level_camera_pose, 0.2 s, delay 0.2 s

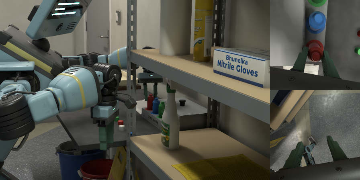R -82 441 1219, 1 100 0, -25 0 -97, 55. L 78 479 1937, 4 97 -23, -98 0 -18, 32. Base. Camera 576, 0 22 98, 100 -1 0
R480610555501600500475500403055 L519620734504597477402500482032 B500500500

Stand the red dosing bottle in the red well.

R479610555 L519621734504597477402500482029
